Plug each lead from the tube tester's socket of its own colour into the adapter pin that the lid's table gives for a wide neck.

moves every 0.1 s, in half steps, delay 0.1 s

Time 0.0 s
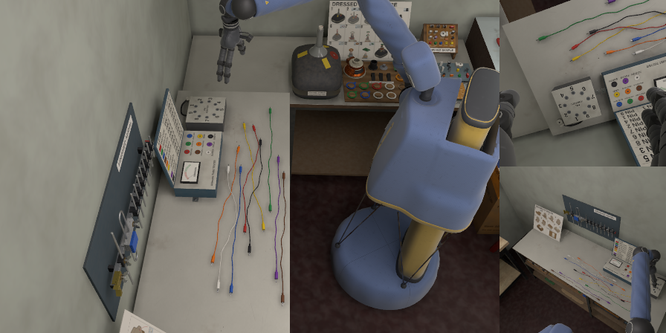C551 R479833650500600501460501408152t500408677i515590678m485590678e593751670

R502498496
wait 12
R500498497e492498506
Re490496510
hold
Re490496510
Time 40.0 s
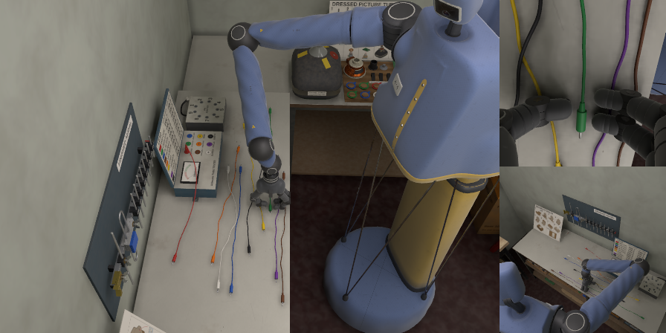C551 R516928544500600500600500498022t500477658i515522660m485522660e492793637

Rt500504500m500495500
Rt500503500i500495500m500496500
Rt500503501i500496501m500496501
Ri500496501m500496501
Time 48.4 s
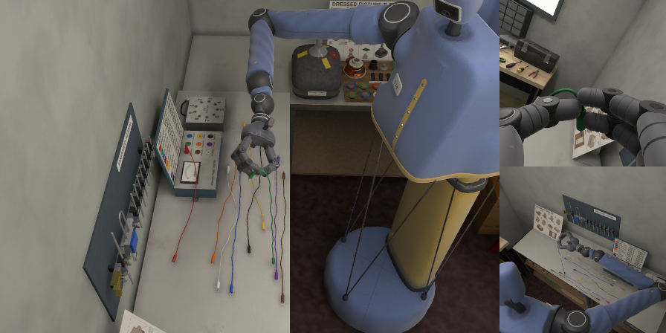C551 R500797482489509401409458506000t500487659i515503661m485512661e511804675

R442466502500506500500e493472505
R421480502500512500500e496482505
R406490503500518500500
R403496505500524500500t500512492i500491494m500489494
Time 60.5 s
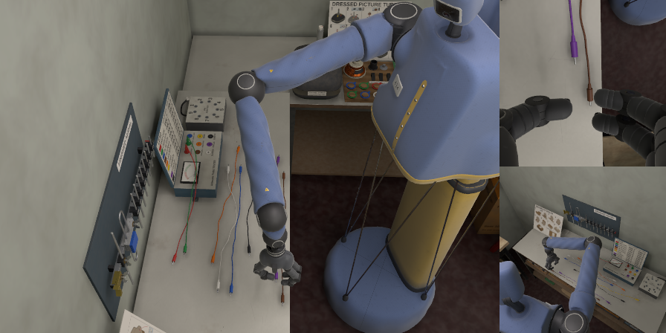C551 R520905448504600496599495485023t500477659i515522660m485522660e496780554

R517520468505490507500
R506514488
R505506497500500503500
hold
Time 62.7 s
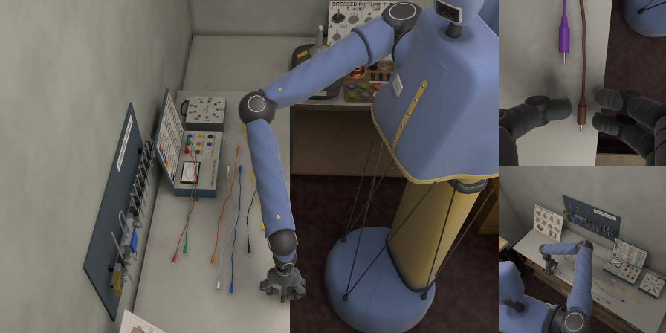C551 R524925447501600500600500495023t500477659i515522660m485522660e504790541

hold
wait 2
R503500500
R503502500
R501504502
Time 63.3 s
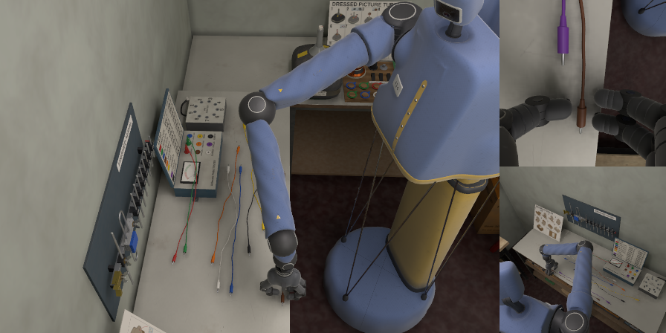C551 R525926447500600500600500495023t500477659i515522660m485522660e504791541

R500504500
R502506499
R503504500
R503504500
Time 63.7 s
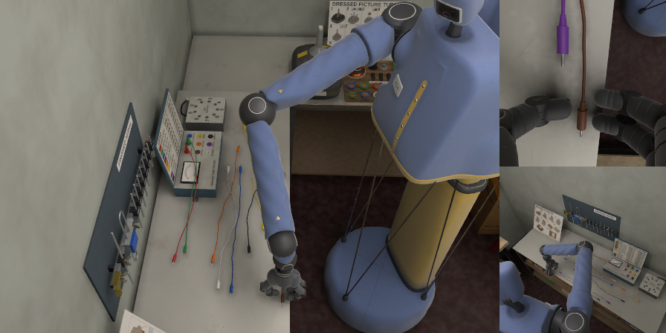C551 R525927447500600500600500495023t500477659i515522660m485522660e504792541

R502504499
R503498500
hold
hold
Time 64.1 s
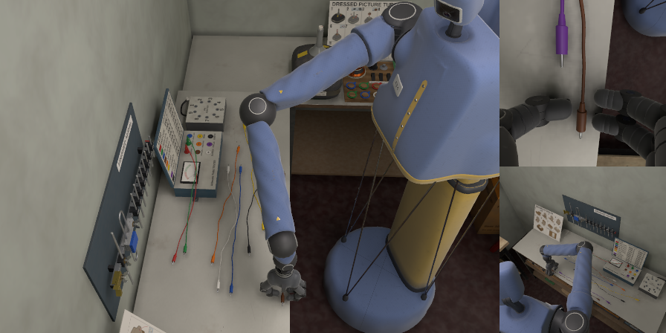C551 R525928447500600500600500495022t500477659i515522660m485522660e505792541

R502498499
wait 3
R503502500
R503504500t500503500i500496500m500496500
Rt500504500i500495500m500495500
hold
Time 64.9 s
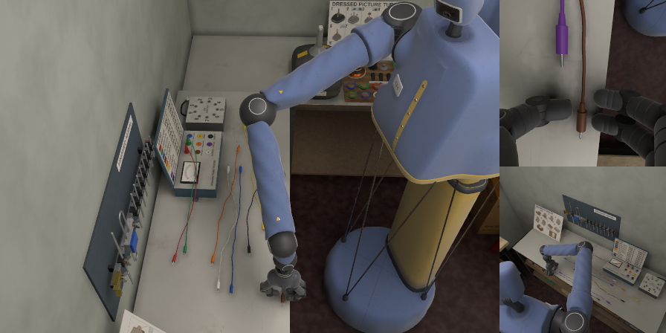C551 R525928447500600500600500495019t500478658i515520660m485520660e505792541

Rt500503500i500495500m500496500
Rt500503501i500496501m500496501
Ri500496501m500496501
Rt500503501i500496501m500496501
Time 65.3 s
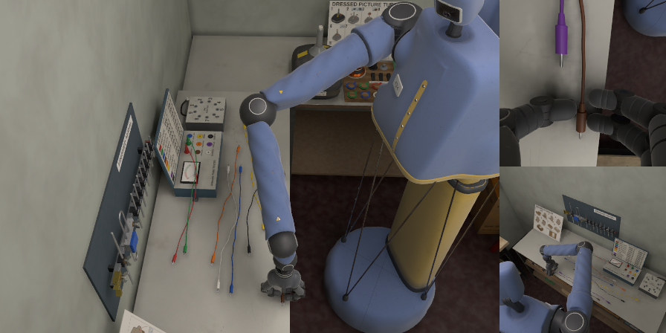C551 R525928447500600500600500495010t500482658i515514660m485515660e505792541

Rt500504500i500495500m500495500
Rt500504500i500495500m500498500
Rt500499500i500495500m500501500
Rt500498500i500495500m500501500
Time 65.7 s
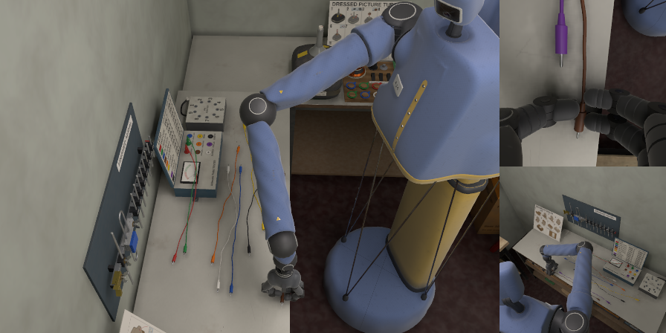C551 R525928447500600500600500495004t500485659i515510660m485513660e505792541

Ri500495500
Ri500495500
Rt500503499i500499499m500498499
Rt500509496i500495497m500494497
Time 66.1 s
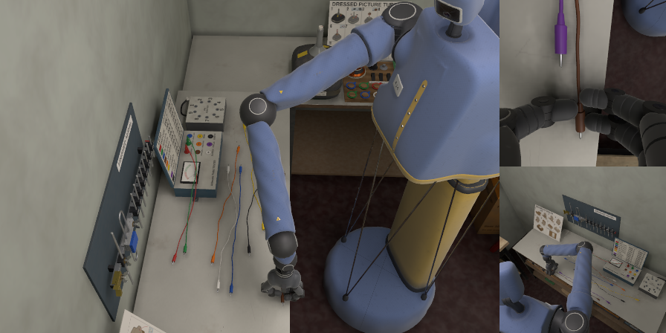C551 R525928447500600500600500495004t500483658i515505660m485513660e505792541

Rt500514493i500491494m500489495
Rt500514492i500490494m500488494
Rt500513493i500490494
Rm500488494
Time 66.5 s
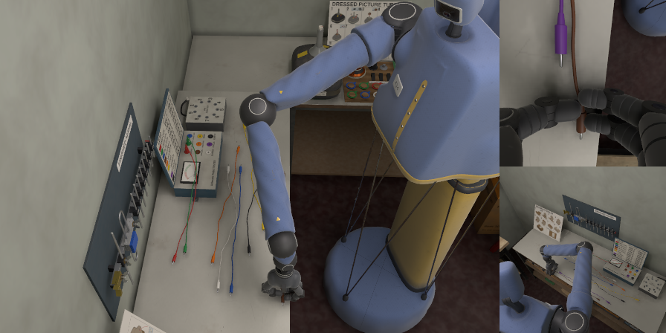C551 R525928447500600500600500495000t500487657i515504659m485512659e505792541

R500496500
R500490500i500490494m500487494
R502482499i500491495m500488495
R503474500t500508495i500493496m500491496
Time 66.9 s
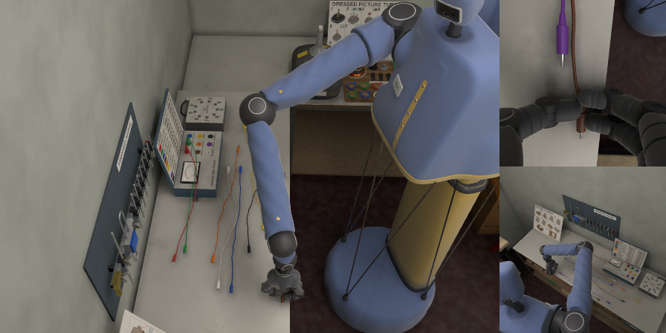C551 R525927447500600500600500495000t500487657i515504659m485512660e504792541

R503470500t500505498i500496498m500493498
R501472502t500503499i500498499m500495498
R501482502
Rt500504498i500497498
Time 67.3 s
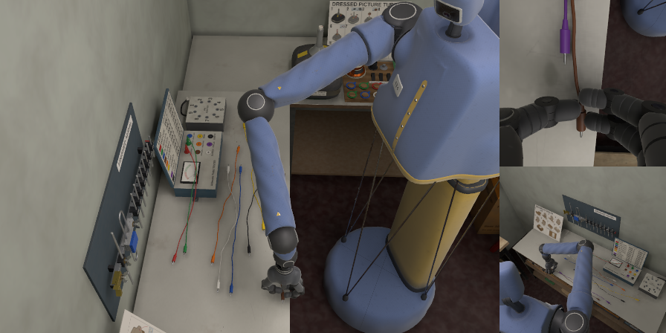C551 R525922447500600500600500495000t500486658i515505660m485513661e503789542

Rt500503499i500498499m500496498
hold
R503496498
R502478499
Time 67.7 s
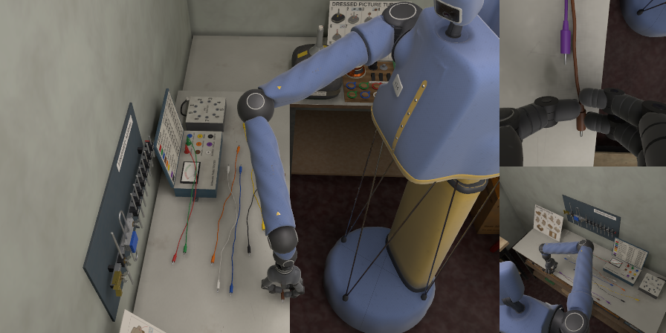C551 R525921447500600500600500495001t500486659i515505660m485513661e503788542

R503458500497502500500
R500438503491514494500
R498424504485530489500
R495418511478540483500e456492600
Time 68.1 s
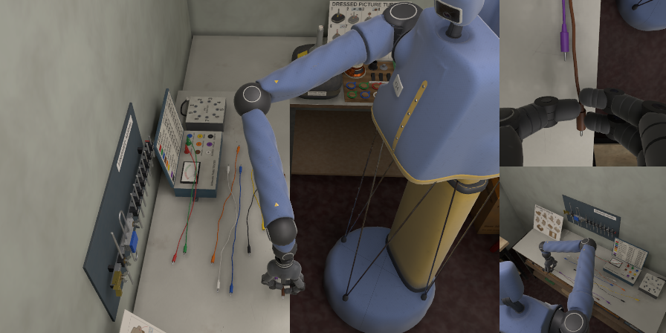C551 R525912447503600496599497488000t500486659i515505660m485513661e500785546

R495418513476546480500
R492420516474548477500
R493424517475548476500
R491430519476548473500
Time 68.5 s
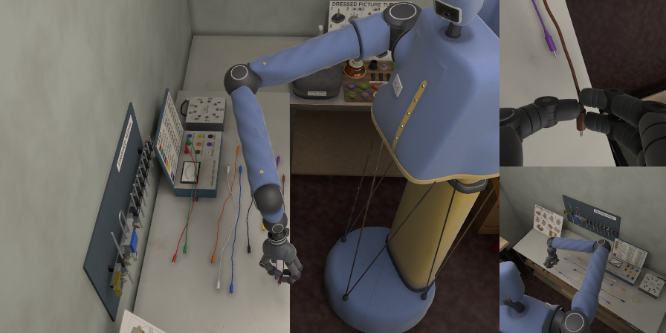C551 R523895449512596476588479458001t500486659i515505660m485513661e492785569

R492432516476548473500
R493436517476548470500
R494436516478548469500e502544616
R493440517478548469500e508546612
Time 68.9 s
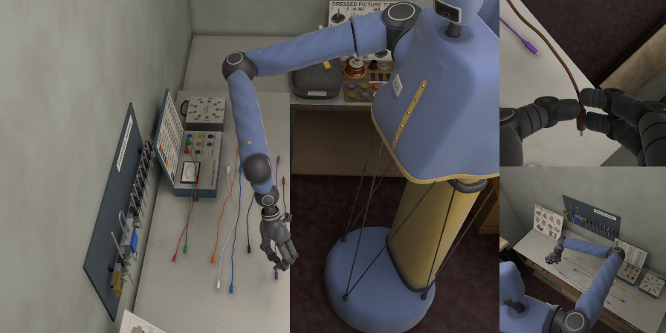C551 R521881453518587455562454436001t500486659i515505660m485512661e489792595

R494442516477546467500e515550607
R494442516477544465500
R494442516477544465500
R494442516477542465500
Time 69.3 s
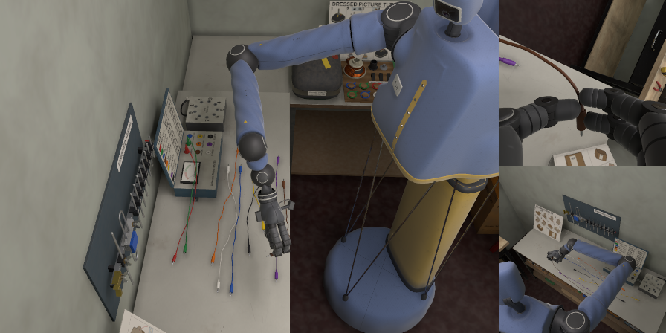C551 R520867456519574436526433430001t500486659i515505660m485512661e491801616

R494444516476542463500
R493442515475540461500
R496442515475540461500
R496440515475538459500e544554576
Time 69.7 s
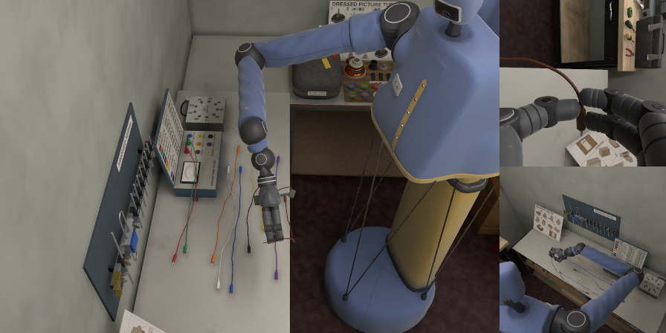C551 R518855459515558420485421440001t500486659i515505660m485512661e498813634

R496440515474536457500
R494438516473534458500
R496436515473532458500
R496432515472530456500
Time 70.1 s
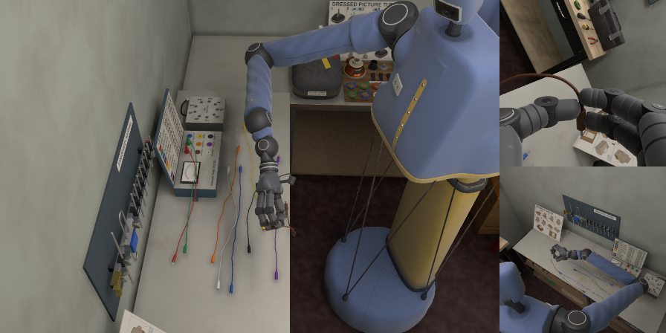C551 R516841463507539408448423463000t500486659i515505660m485512661e507824648

R496430515472528456500e548550544
R496424515470526458500e547546538
R495418513470524458500e544544530
R496416512472522461500e537538521
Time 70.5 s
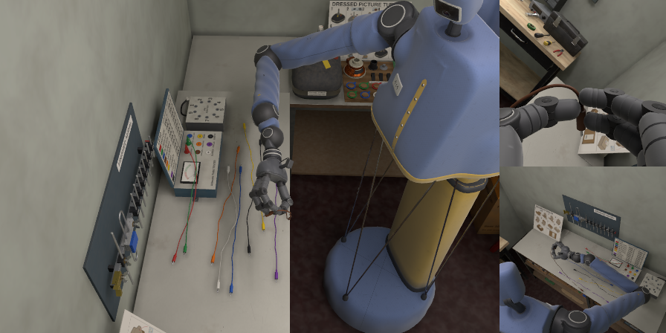C551 R514825466497520402421440490000t500486659i515505660m485512661e516833656

R497414510477516467500e522524514
R500418507484508482500e502500506
R498426504493504493500e487478502
R501442502e484474502
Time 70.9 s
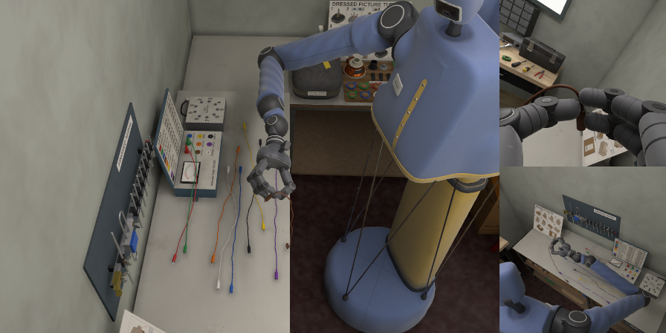C551 R513807469490508401410456505000t500486659i515505660m485512661e519837658

R503460500e488480504
R503482500
hold
R503498498
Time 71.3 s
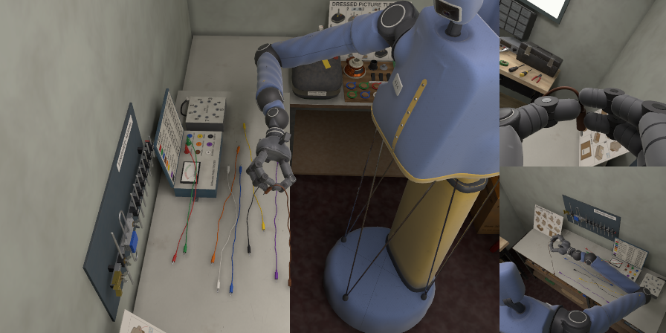C551 R512801470490507401410456506000t500486659i515505660m485512661e516833658

hold
hold
hold
R505498497
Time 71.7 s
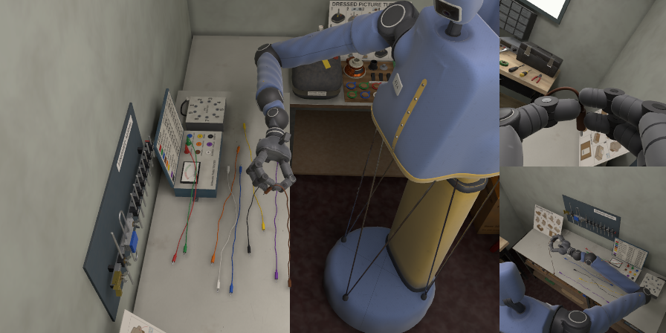C551 R512801470490507401410456506000t500486659i515505660m485512661e516833658

hold
R504498495
hold
R503498498
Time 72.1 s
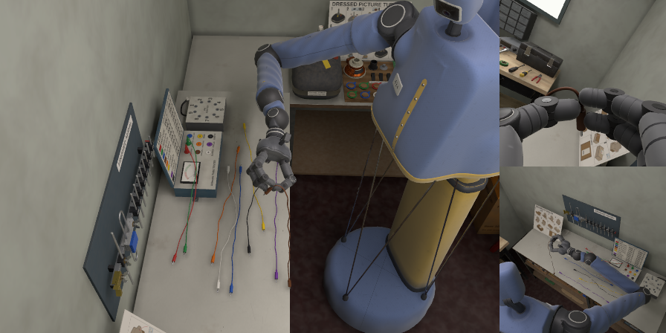C551 R512801469490507401410456506000t500486659i515505660m485512661e516833657

hold
R503490498
R503478498
R493466497
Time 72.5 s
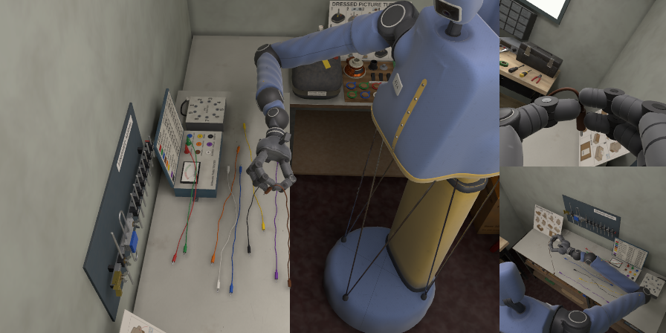C551 R512800469490507401410456506000t500486659i515505660m485512661e516833657

R476456500
R451458500
R422472501e484464512
R404488502500504500500e489472513
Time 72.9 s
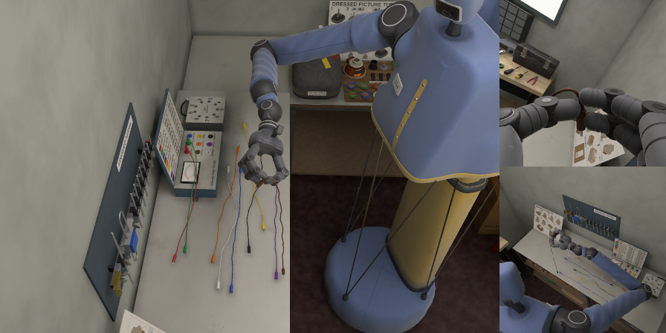C551 R504792469490507401410456506000t500486659i515505660m485512661e512827656

R396494505500512500500e494484509
R396498505500518500500e498494504
R394496506500524500500e499498498
R394496506500526500500e498502494
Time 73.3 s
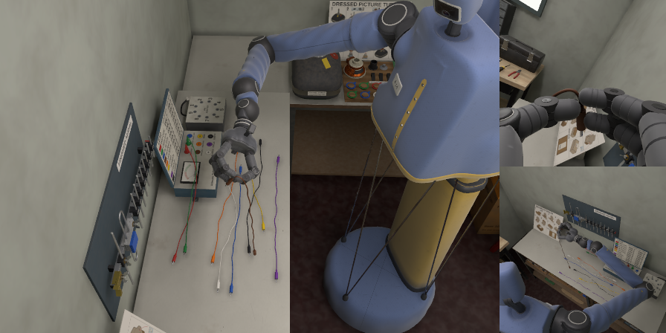C551 R481791471481507402411456514000t500486659i515505660m485512661e510823657

R396498505500528500500e497504490
R397496507506532498500e487490482
R402494511515538494500e474466477
R408494512522542487500
